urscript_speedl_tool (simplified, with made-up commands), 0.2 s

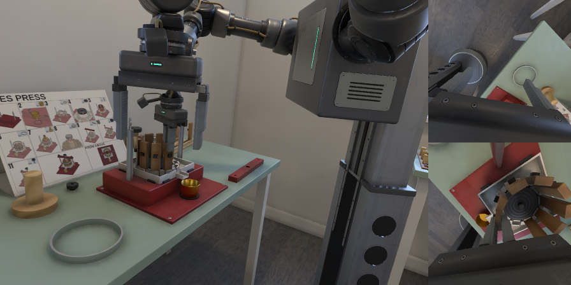R -114 260 839, 0 100 0, -65 0 76, 11. L -74 117 429, 0 100 0, -99 0 15, 110. Base. Camera 1174, 2 27 96, 100 -9 0

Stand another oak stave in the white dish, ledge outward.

right: speedl(in_tool([0.003, -0.001, -0.001, 0.00, -0.06, 0.00]), a=5)
right: rq_move(197)
left: speedl(in_tool([0.000, 0.000, 0.000, 0.00, 0.00, 0.00]), a=5)
left: rq_move(0)
set_base([0.000, 0.000, 0.00])
